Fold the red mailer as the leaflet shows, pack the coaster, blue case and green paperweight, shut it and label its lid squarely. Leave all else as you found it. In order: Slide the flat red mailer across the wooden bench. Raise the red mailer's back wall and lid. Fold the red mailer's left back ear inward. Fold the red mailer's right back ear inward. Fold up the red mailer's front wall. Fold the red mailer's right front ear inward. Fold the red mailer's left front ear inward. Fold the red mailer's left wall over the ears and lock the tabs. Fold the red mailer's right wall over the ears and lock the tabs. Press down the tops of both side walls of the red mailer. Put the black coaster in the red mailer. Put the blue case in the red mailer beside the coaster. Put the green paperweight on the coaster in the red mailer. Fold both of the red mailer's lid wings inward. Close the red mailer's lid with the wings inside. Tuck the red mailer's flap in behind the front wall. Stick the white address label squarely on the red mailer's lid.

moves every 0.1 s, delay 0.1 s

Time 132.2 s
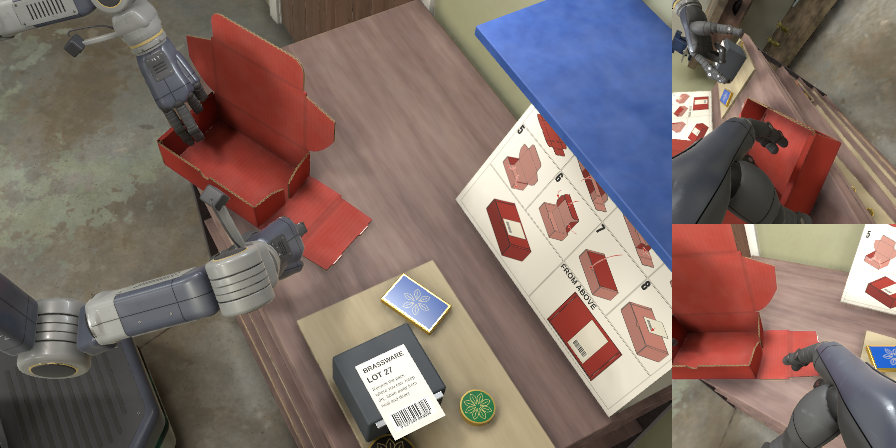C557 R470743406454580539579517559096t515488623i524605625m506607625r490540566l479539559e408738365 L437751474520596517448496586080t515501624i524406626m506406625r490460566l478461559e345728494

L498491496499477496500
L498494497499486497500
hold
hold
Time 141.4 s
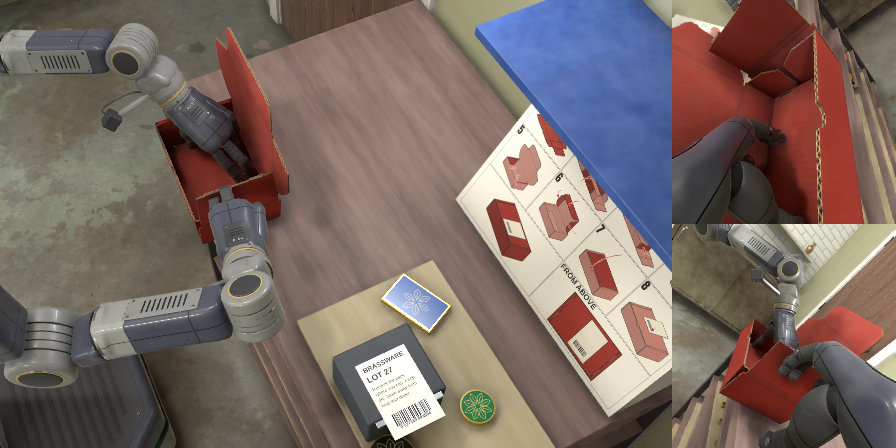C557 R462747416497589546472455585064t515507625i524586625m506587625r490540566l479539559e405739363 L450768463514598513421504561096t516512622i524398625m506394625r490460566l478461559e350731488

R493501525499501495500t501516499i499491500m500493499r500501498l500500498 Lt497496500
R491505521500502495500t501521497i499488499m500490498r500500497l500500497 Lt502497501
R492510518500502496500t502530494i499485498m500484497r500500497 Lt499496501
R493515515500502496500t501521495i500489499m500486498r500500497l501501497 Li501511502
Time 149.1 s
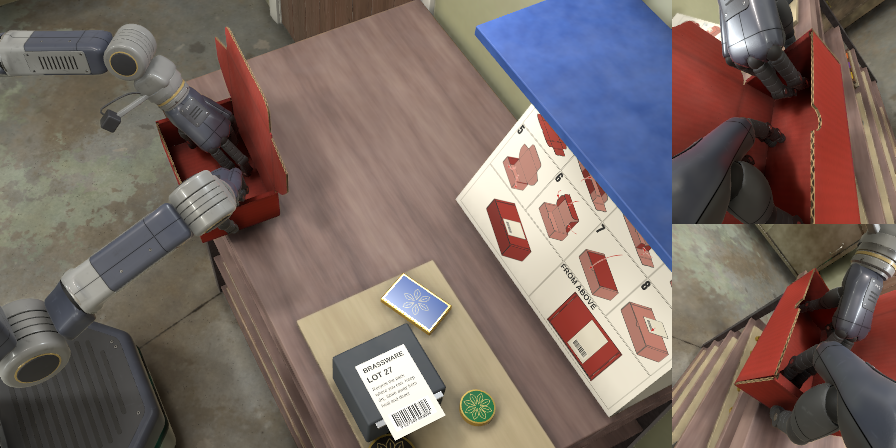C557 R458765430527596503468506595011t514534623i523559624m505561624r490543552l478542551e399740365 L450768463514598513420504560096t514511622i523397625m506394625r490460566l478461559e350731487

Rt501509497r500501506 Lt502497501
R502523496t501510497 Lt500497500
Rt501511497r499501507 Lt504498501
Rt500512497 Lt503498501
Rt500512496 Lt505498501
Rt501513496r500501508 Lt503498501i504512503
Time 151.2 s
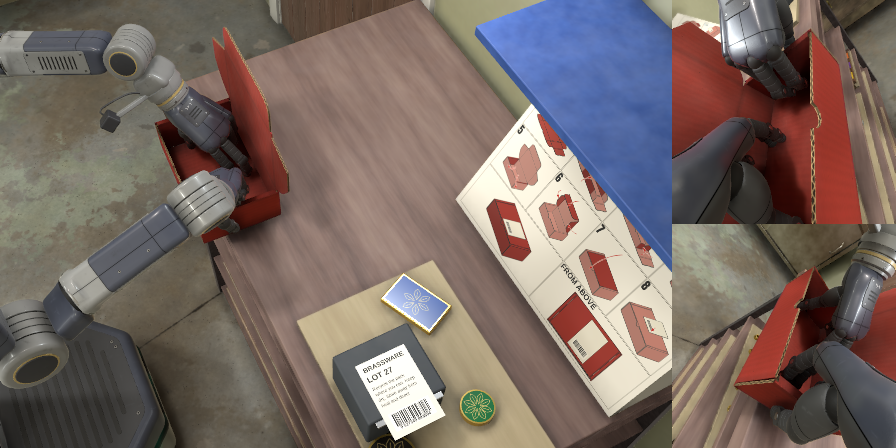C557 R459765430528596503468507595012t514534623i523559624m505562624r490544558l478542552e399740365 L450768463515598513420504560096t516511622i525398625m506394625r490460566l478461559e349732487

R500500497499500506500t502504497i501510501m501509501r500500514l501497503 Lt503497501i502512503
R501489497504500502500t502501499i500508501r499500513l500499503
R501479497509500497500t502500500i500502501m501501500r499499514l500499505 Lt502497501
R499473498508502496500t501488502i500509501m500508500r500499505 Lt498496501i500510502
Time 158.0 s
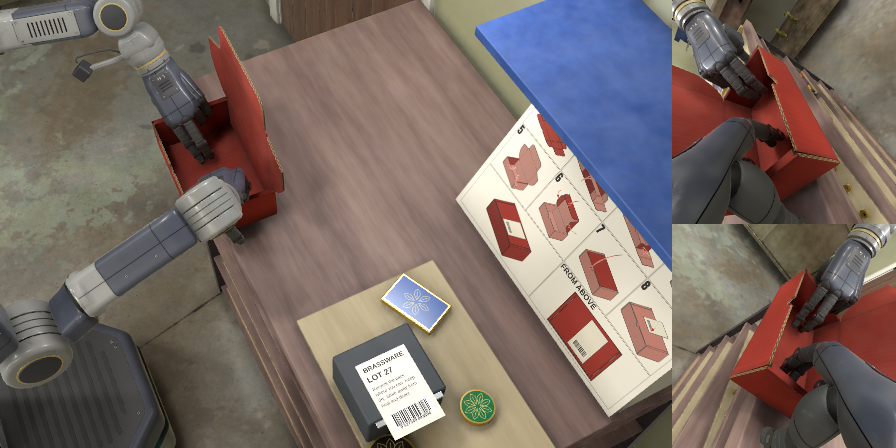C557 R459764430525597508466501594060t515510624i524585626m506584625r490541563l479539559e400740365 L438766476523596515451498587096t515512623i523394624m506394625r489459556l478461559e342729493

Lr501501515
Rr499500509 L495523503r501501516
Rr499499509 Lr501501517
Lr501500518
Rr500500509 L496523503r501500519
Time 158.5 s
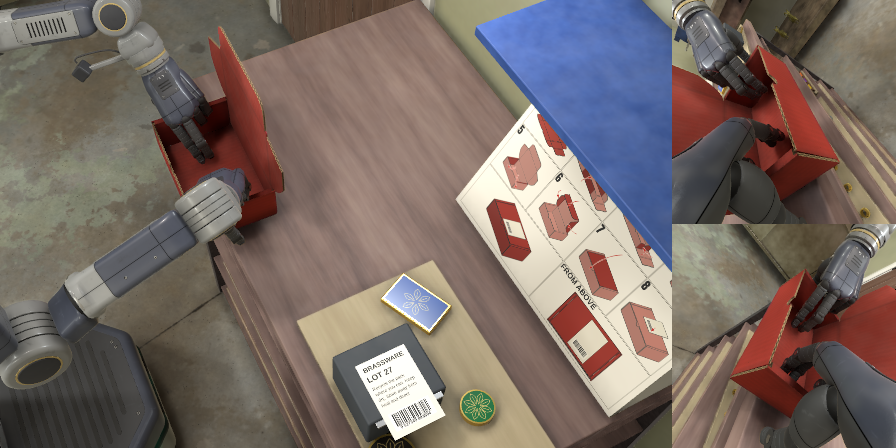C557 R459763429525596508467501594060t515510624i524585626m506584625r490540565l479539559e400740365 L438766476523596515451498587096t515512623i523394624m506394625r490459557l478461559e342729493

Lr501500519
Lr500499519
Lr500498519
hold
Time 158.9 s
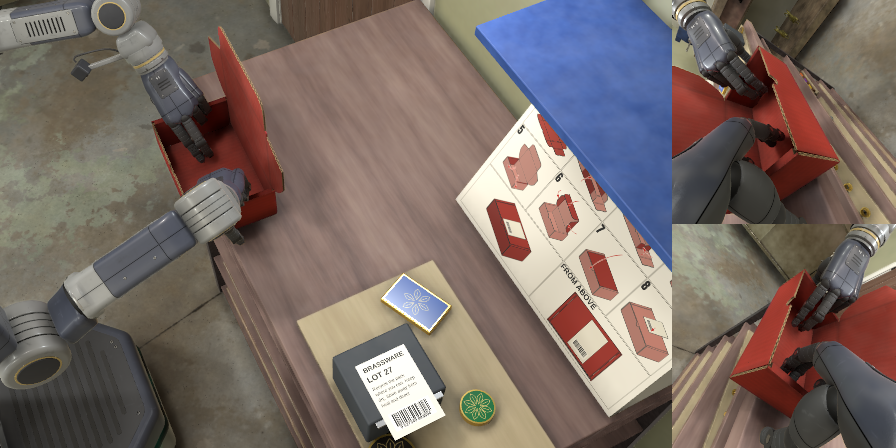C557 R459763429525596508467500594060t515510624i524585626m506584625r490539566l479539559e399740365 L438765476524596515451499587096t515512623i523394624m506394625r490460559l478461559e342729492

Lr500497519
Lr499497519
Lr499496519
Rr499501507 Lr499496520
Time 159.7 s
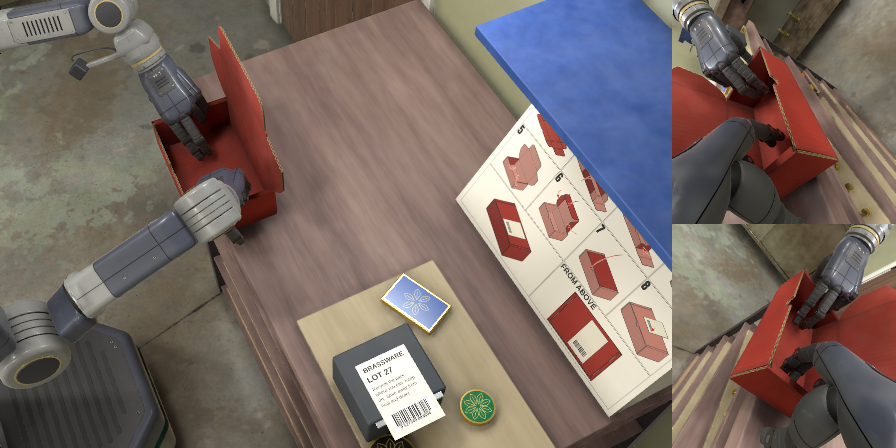C557 R459763429525596508467500594060t515510624i524585626m506584625r490539566l479539559e400740365 L437765477525596514451500587096t515512623i523394624m506394625r491458562l478461559e341730492

R499513499 L499518500
R499507498 L499511500
R499501499 L500504499r498497517
R499494500497500502500 L501495499r498496517
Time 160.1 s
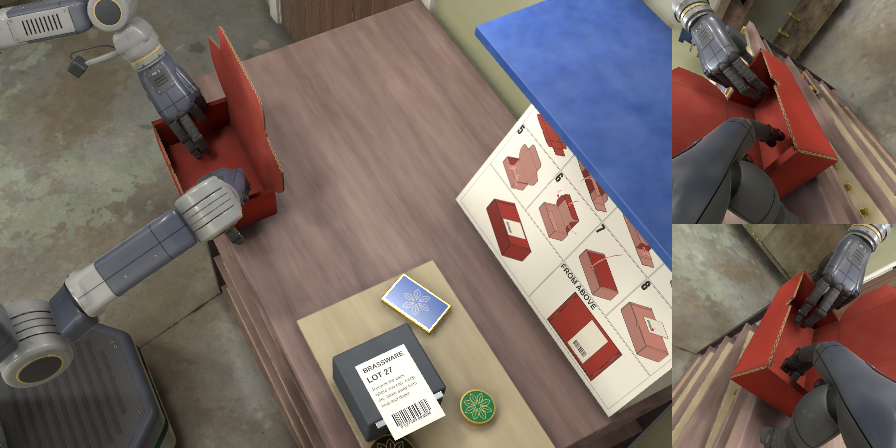C557 R459763429523597507467502594060t515510624i524585626m506584625r490540568l479539559e400740365 L436763477523596514451499587096t515512623i523394624m506394625r491458568l478461559e341730493

R500480500 L501482498r499498512
R500467499r500501500 L500469499r500499505e510486516
R498463499r500500497 L499460499r500503492e510483518
R498467499 L498463498r501504487
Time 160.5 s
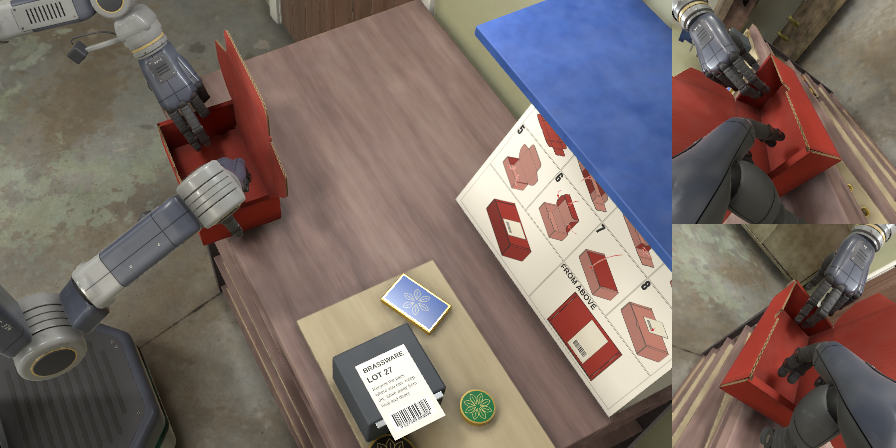C557 R460753429522597505467503594060t515509624i524585626m506584625r490541571l479539559e405738368 L437753477520597513451498587096t515512623i523394624m506394625r489456580l478461559e345725499

R499481499 L498478498r501503489
Rr500500498 Lr500501494
Rr500500498 Lr500500498
R499501499 Lr500500498
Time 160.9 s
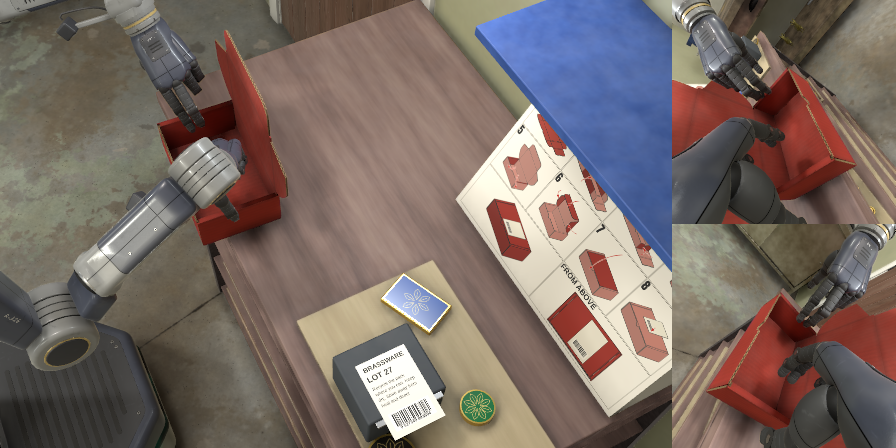C557 R459746429522597504467503594060t515509624i524585626m506584625r490541568l479539559e408737370 L437745477520597513451498587096t515512623i523394624m506394625r490460568l478461559e346723500

Rr500499498
hold
hold
R498500499
hold
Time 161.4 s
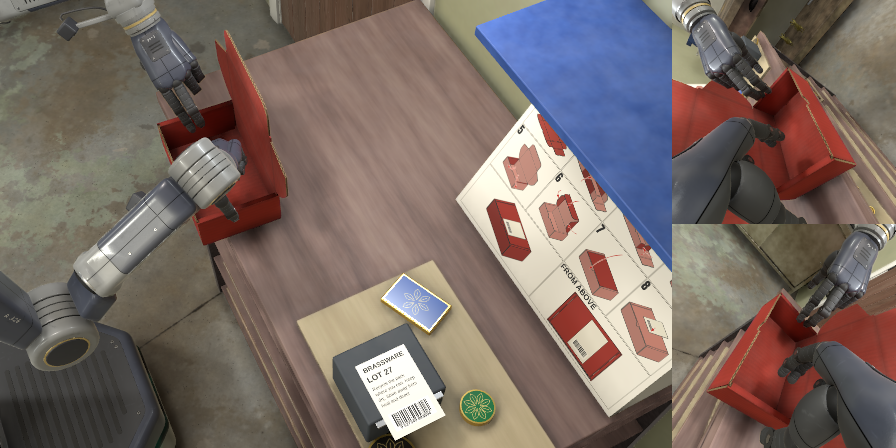C557 R459746429522597504467503594060t515509624i524585626m506584625r490540566l479539559e407737369 L437746477520597513451498587096t515512623i523394624m506394625r490460566l478461559e346723500

hold
hold
hold
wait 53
R505482491501511502500t500492500i500507500m500508500e504498506 L490492481500502499500
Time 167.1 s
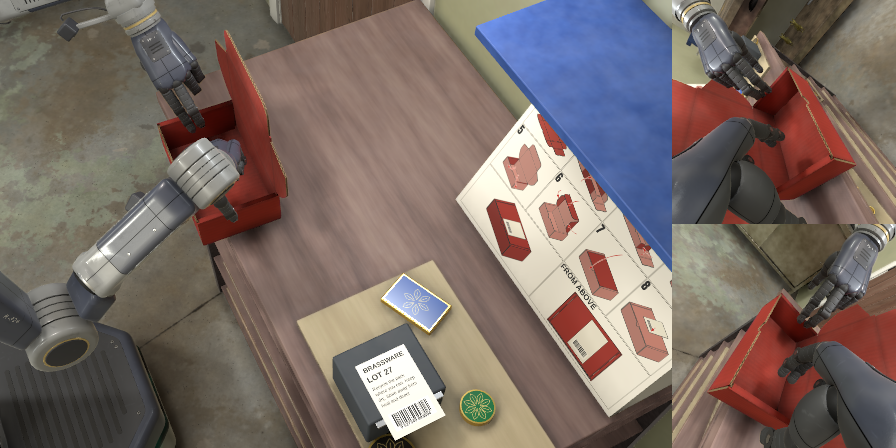C557 R459746429522597504467503594060t515509624i524585626m506584625r490540566l479539559e407737369 L437746477520597513451498587096t515512623i523394624m506394625r490460566l478461559e346723500

R513467482501522504500t500485500i500514500m500515500e509495508 L480485462501505498500
R520471471502526505500i500513500e510495504 L475489451501505497500
R528484461502526505500 L475498447501505497500
R531493456501526505500 L479510448500505498500
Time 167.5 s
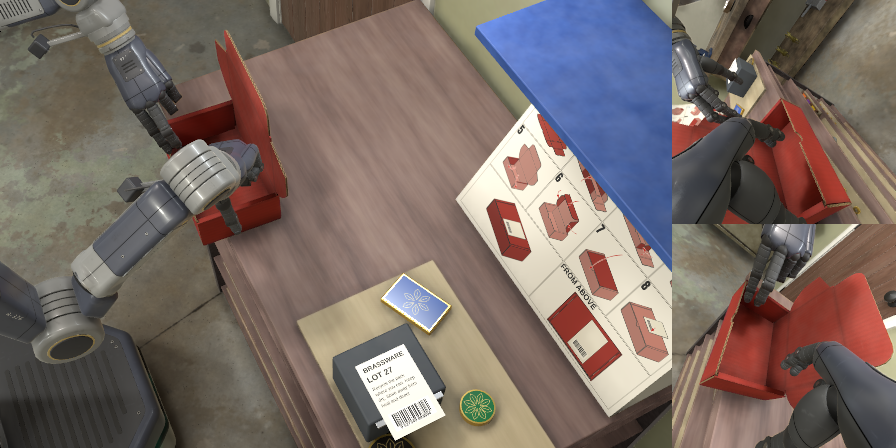C557 R467735417516599500503500600089t515495624i524599626m507599625r490540566l479539559e411736371 L427742457525596513457499590096t515512623i523394624m506394625r490460566l478461559e342728494

R532496456501526505500 L485522454500505498500
R532496456501526505500 L496538473501505497500e483515475
R529496459501524505500 L509546494501505497500
R517498476501514503500 L522533509
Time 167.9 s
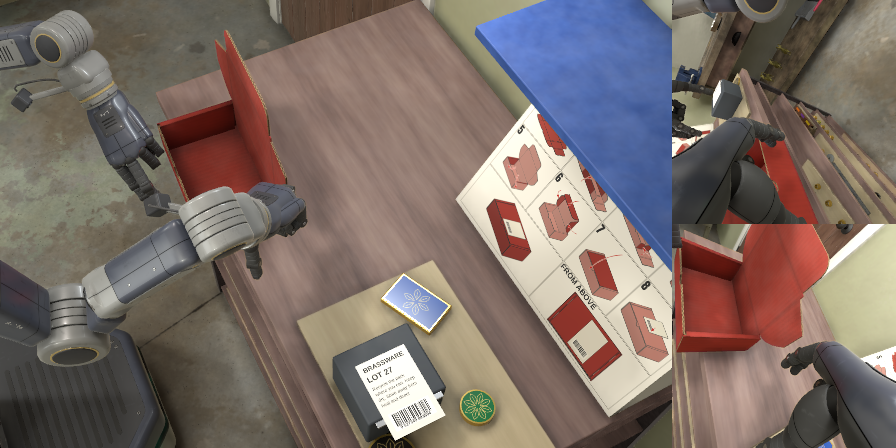C557 R481734398507600498541499591090t515494624i524599626m507599625r490540566l479539559e415734369 L426757445529595512464499593096t515512623i523394624m506394625r490460566l478461559e336734484

R505499493500505500500 L532512516500500500500
R499499500 L535502516500498499500
L532500514499498499500
L528499512500498499500
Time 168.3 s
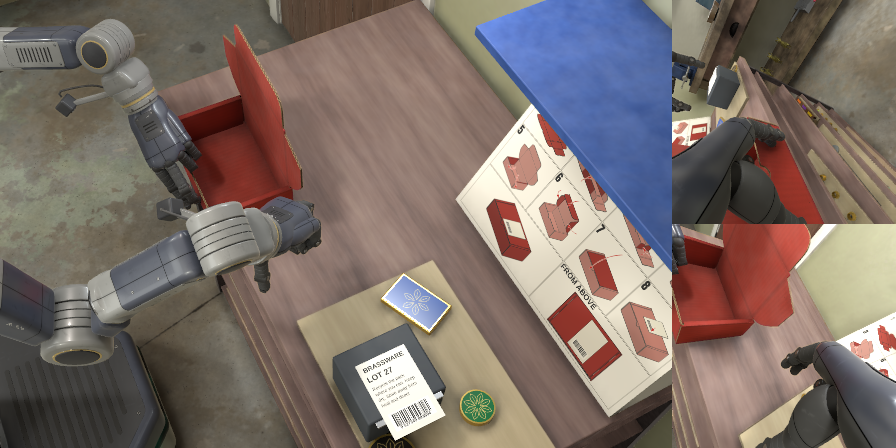C557 R483734396506600497545499589090t515494624i524599626m507599625r490540566l479539559e415734368 L441761452529595512463500593096t515512623i523394624m506394625r490460566l478461559e348730490

L525499511500498499500
R499500500 L520500509500498500500
L513498509499496500500
L486491515495488502500
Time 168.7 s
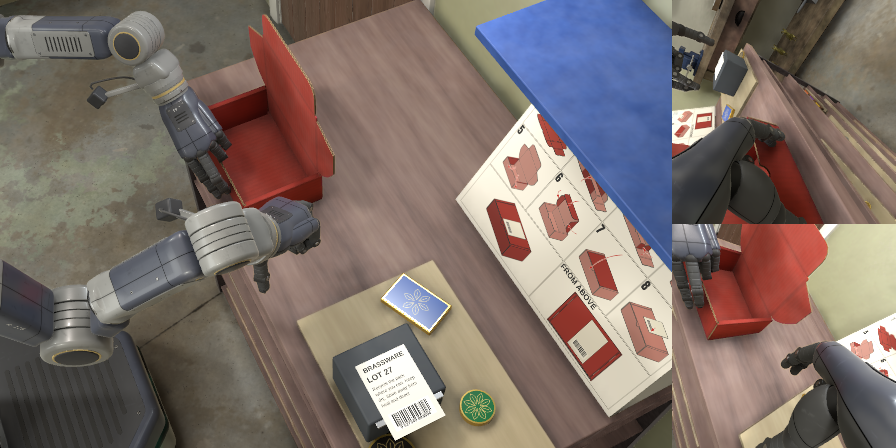C557 R483734396506600497545500589090t515494624i524599626m507599625r490540566l479539559e415734368 L450760456528595512459500591096t515512623i523394624m507394625r490460566l478461559e355727493

L459484524491478505500e455517489
L450481533489474506500e450518482
L453480539488473507500e458514479
L458480544488473507500e468509482
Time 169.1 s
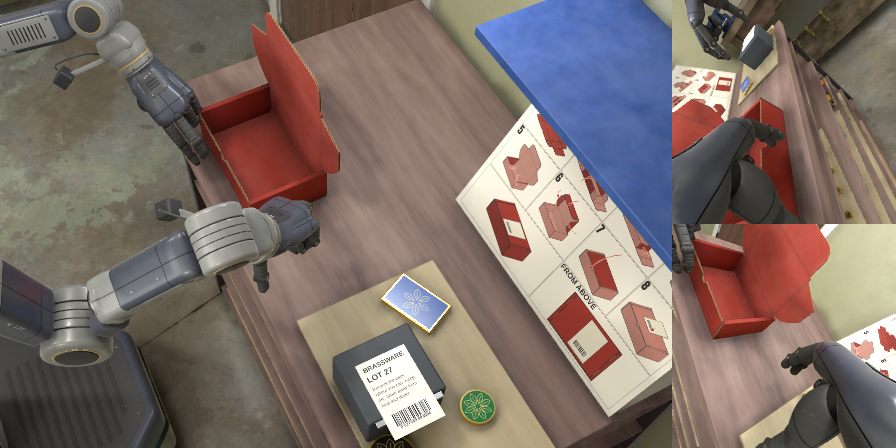C557 R482733396507600497545499589090t515494624i524599626m507599625r490540566l479539559e415734368 L431753470517598505429509570096t515512623i523394624m506394625r490460566l478461559e335734486

L460481547489473508500
L461481549489473508500
L462480550488473508500
L462480550488473508500
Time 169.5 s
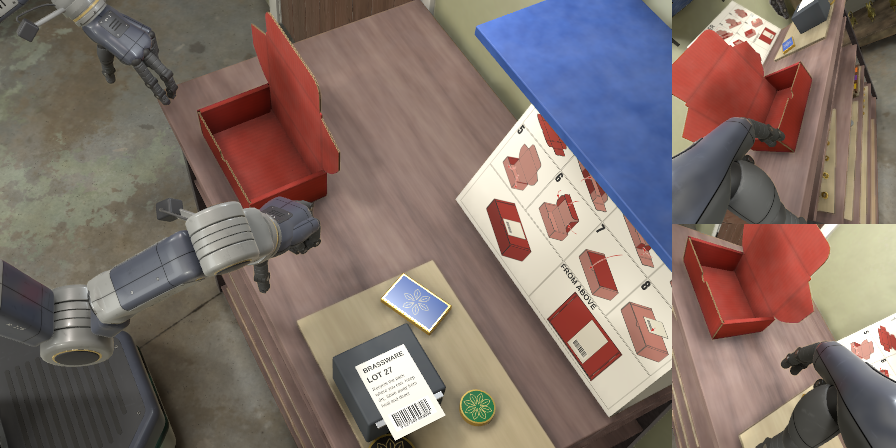C557 R482734396506600497545499589090t515494624i524599626m507599625r490540566l479539559e415734368 L414745491507599492406509534096t515512623i523394624m506394625r490460566l478461559e326735481

L462480550489473507500e486492512
L462481550489473507500e485489516
L464482547489475507500e488487517
L478489529493485504500
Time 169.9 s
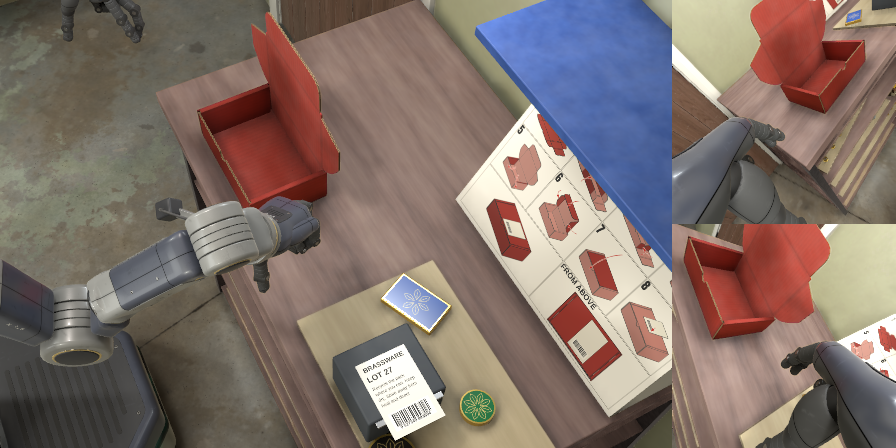C557 R482734396507600497545499589090t515494624i524599626m507599625r490540566l479539559e415734368 L398736512503597477400502493096t515512623i523394624m506394625r490460566l478461559e320731486

hold
hold
L500499498
hold
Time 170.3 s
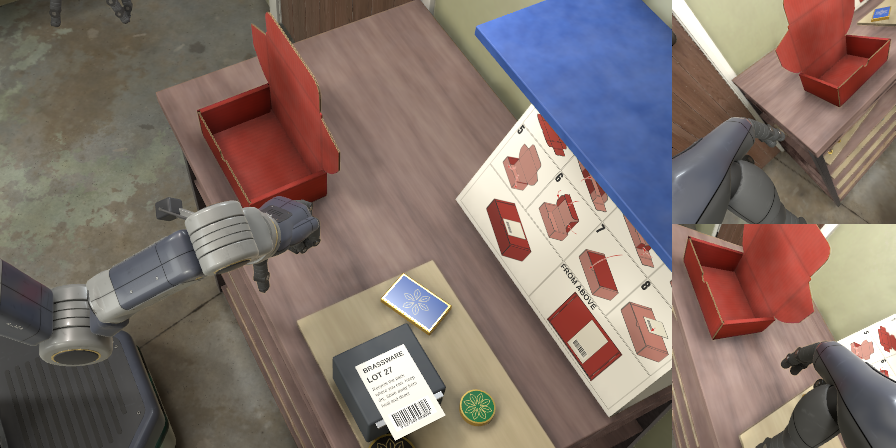C557 R482734396506600497545500589090t515494624i524599626m507599625r490540566l479539559e415734368 L396735514503597475401500489096t515512623i523394624m506394625r490460566l478461559e320731487

hold
R499498499
R500498499 L500499499
hold
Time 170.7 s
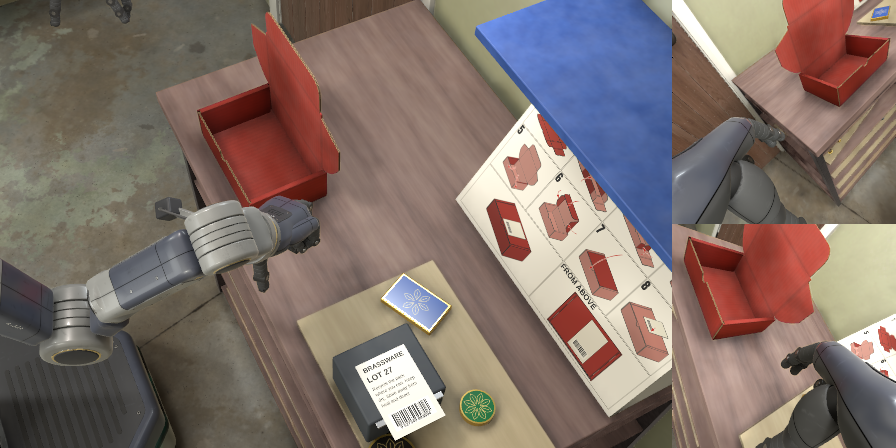C557 R482733396507600497545500589090t515494624i524599626m507599625r490540566l479539559e416734368 L396735514503597475401500489096t515512623i523394624m506394625r490460566l478461559e320730487

hold
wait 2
B501499500
B506492500
B515480500
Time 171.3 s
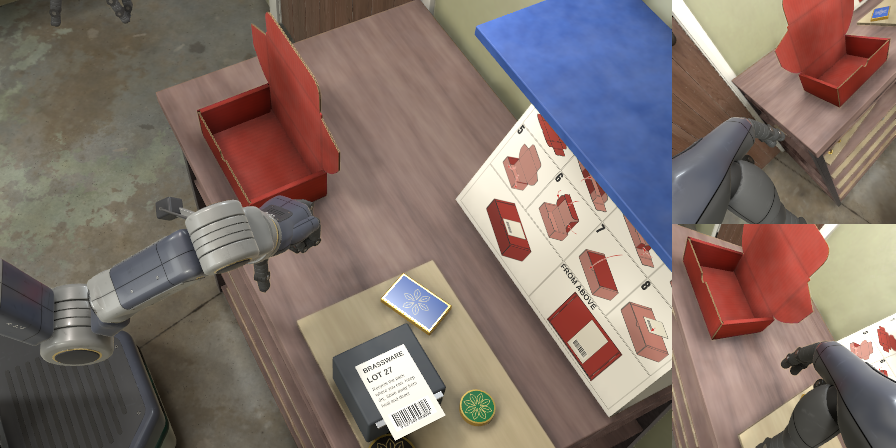C557 R483733396507600497545500589090t515494624i524599626m507599625r490540566l479539559e417734368 L397735514503597475401501489096t515512623i523394624m506394625r490460566l478461559e321730487

B524469501
B531461501
B534456500
R500500500 B535454500
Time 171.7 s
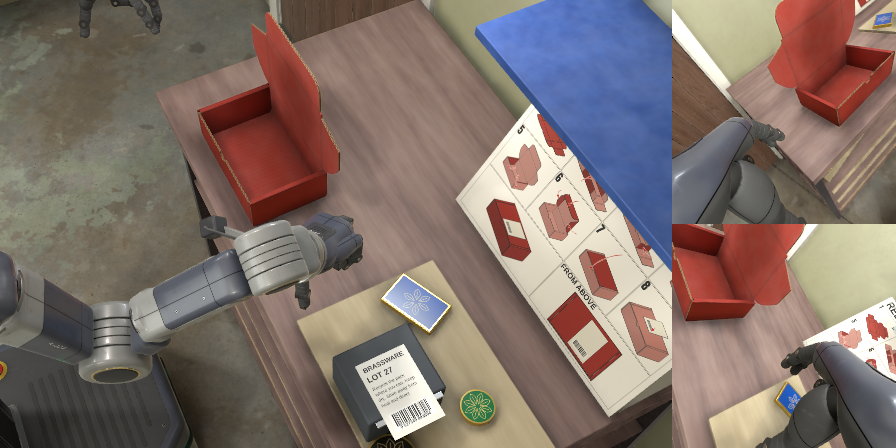C557 R503734386506600497545500589090t515494624i524599626m507599625r490540566l479539559e436734359 L416735504503597475401500489096t515512623i523394624m506394625r490460566l478461559e340730478

B533458501
B528464501
B520473501
B512484500
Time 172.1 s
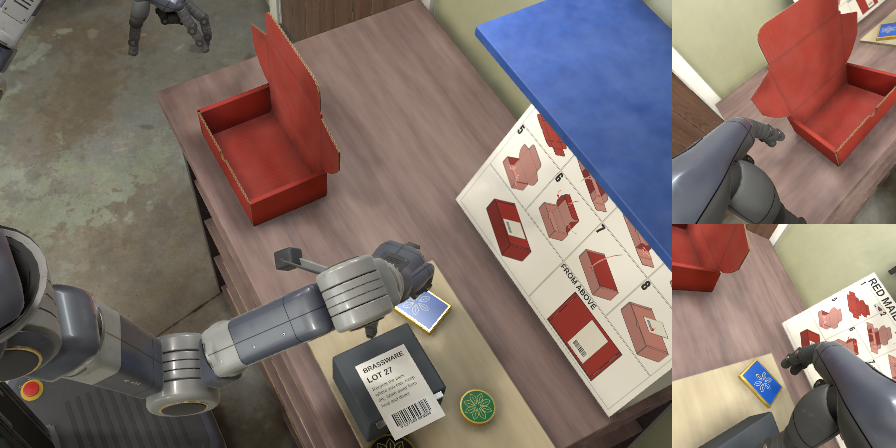C557 R522734377506600498544500590090t515494624i524599626m507599625r490540566l479539559e454734350 L435735495503597475401500488096t515512623i523394624m506394625r490460566l478461559e358731468

hold
hold
hold
hold
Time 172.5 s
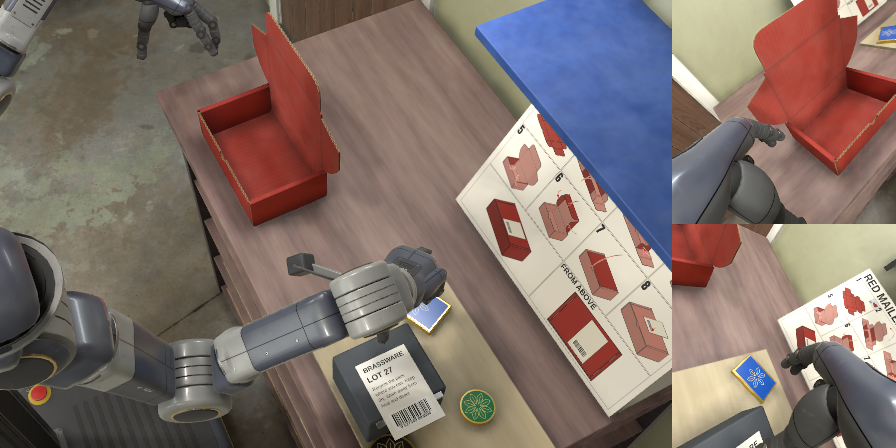C557 R521733377507600497544499590090t515494624i524599626m507599625r490540566l479539559e455734349 L435735495504597475401501488096t515512623i523394624m506394625r490460566l478461559e359731468

hold
hold
hold
hold
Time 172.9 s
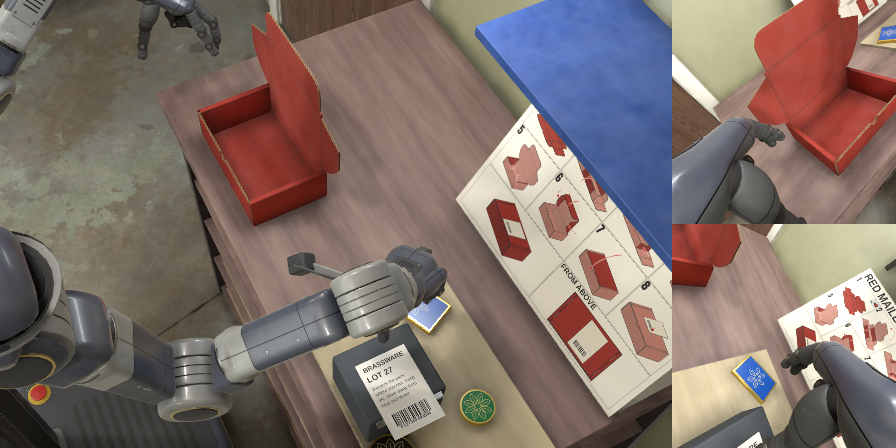C557 R523733377506600497544500590090t515494624i524599626m507599625r490540566l479539559e456734349 L436735495503597475401500489096t515512623i523394624m506394625r490460566l478461559e359730468

hold
hold
hold
R500500485501503501500t500499500i500501500m500501500
R499501471502507502500
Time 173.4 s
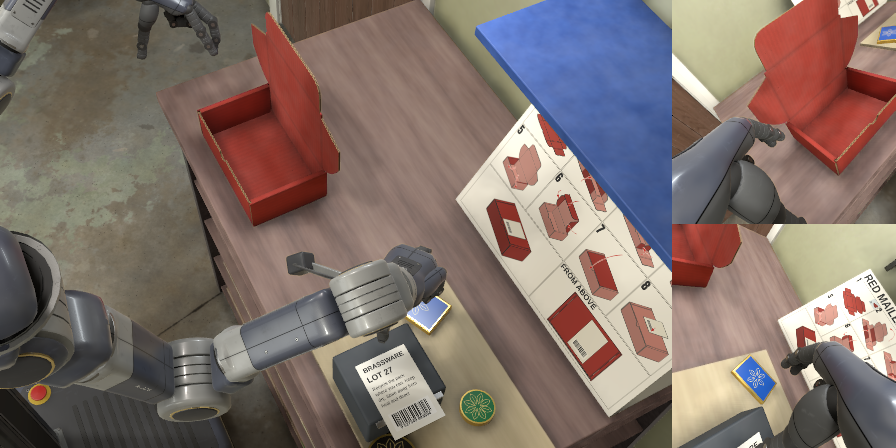C557 R522733377506600497545500589090t515494624i524600626m507599625r490540566l479539559e455734349 L436735495503597475401500489096t515512623i523394624m506394625r490460566l478461559e359730468

R498501466502508503500m500501500
R498501465502508503500
R500503457503511504500
R502506448504514505500
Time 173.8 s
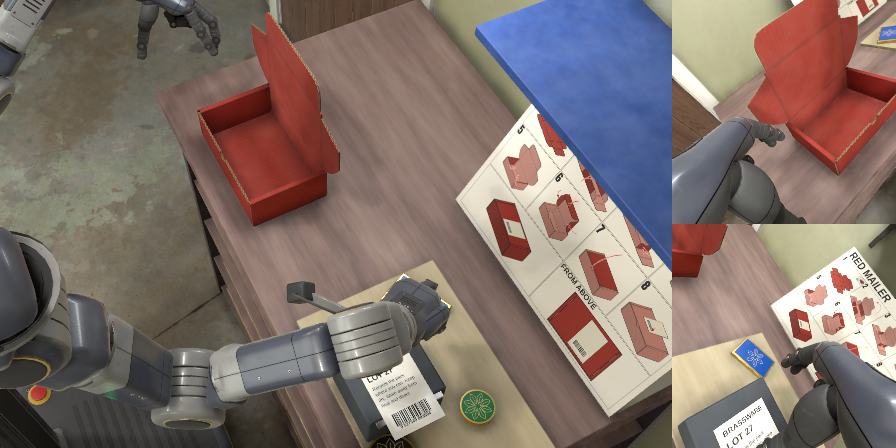C557 R522734361502600500556499583092t515493624i524600626m507600625r490540566l479539559e455735345 L435735495503597475401500489096t515512623i523394624m506394625r490460566l478461559e359730468

R503508447505516505500
R503509450504516505500
R503509454504516506500
R502507461504514505500
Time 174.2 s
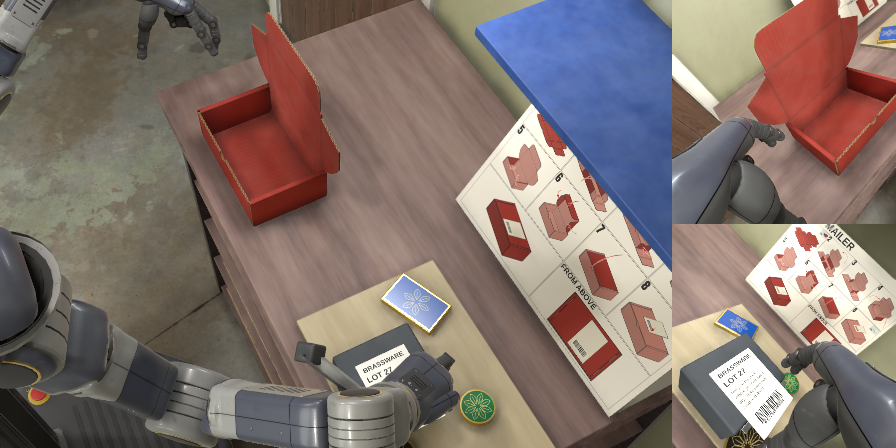C557 R523738339495600508574499567092t515493624i524600626m507600625r490540566l479539559e456735340 L436735495503597475401500489096t515512623i523394624m506394625r490460566l478461559e359730468

R501504477502509503500
hold
hold
hold
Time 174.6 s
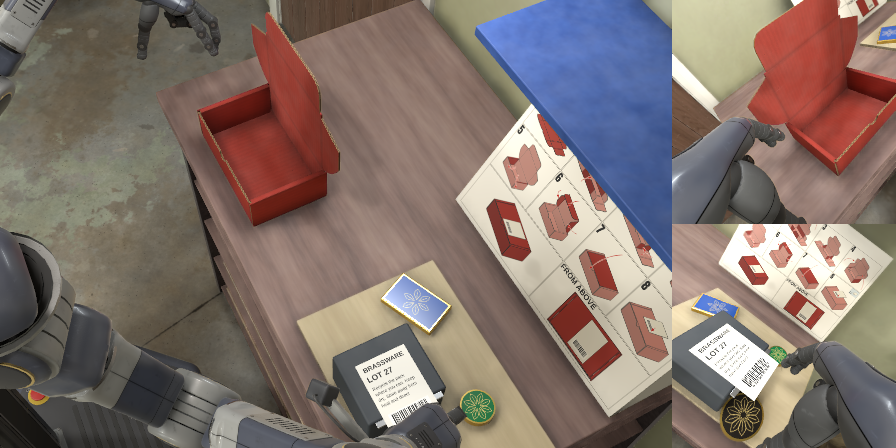C557 R524739331492599512581500558092t515493624i524600626m507600625r490540566l479539559e457734339 L436735495503597475401500489096t515512623i523394624m506394625r490460566l478461559e359730468

hold
hold
hold
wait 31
R497515497500510499500t500502500m500499500
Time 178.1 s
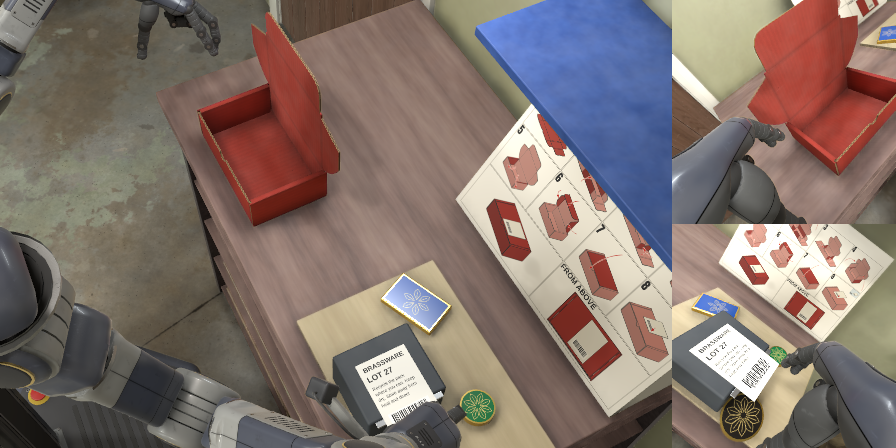C557 R524739331492599511581500558092t515493624i524600626m507600625r490540566l479539559e457734339 L436735495503597475401500489096t515512623i523394624m506394625r490460566l478461559e359730468

R494530496499521499500t500507501i500498500m500497500r500500499
R492533499499524500500t500501500m500498500r500501500
R493530502499524499500t500504501m500497500
R495527505498524499500t500498499m500501500
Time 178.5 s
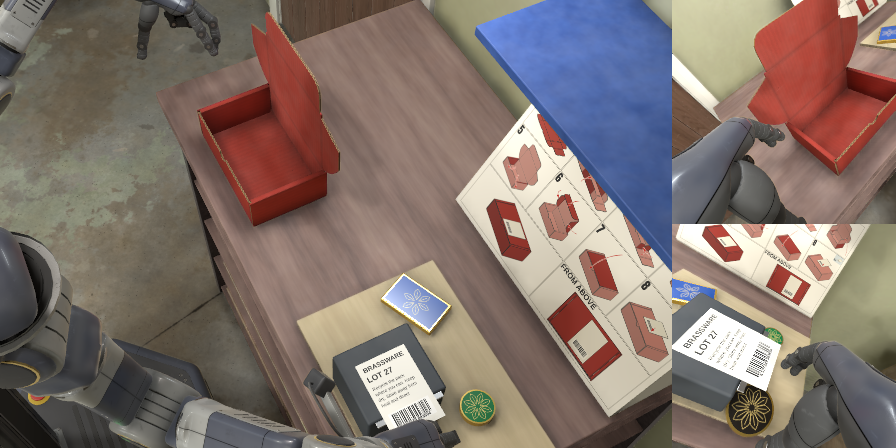C557 R521753331496599512596500528086t515497625i524598626m506597625r490541566l479539559e439741341 L435735495503597475401500489096t515512623i523394624m506394625r490460566l478461559e359730468

R496524506498523499500m500501500
R497520505499518499500
R497518504500513499500t500499500
R498516503500507499500
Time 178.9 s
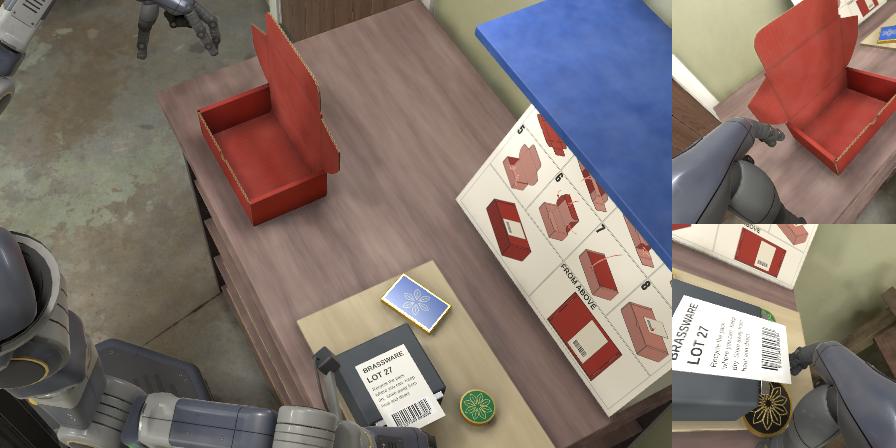C557 R520762333501599511600499500088t515496624i524598626m507598625r490541566l479539559e424742340 L435735495503597475401500489096t515512623i523394624m506394625r490460566l478461559e359730468

R499513503t500506500i500497499m500496500
R499507501t500506500m500495500
R499502500t500506500i500496500m500495500
R499501500500500501500t500506500i500494500m500494500
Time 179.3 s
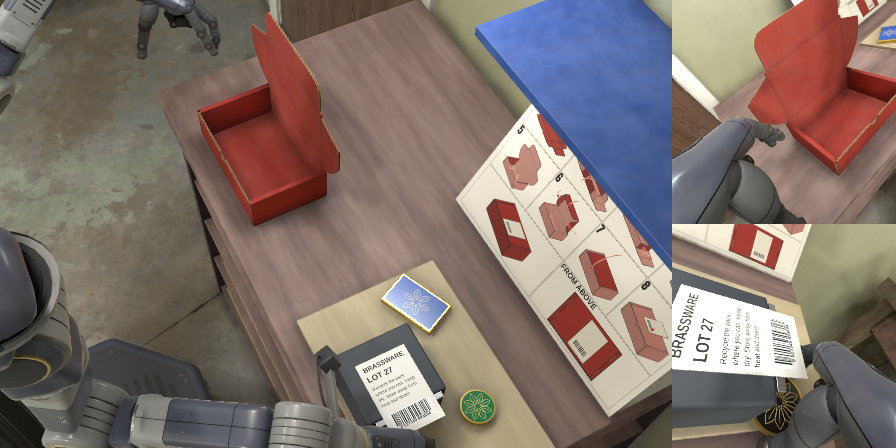C557 R520766334502599510600498498079t515502624i524595625m506597625r490541566l479539559e422742339 L435735495503597475401500489096t515512623i523394624m506394625r490460566l478461559e359730468

Rt500506500i500494500
Rt500506500i500495500m500494500
Rt500500501i500494500
Rt500499500i500499500m500494500
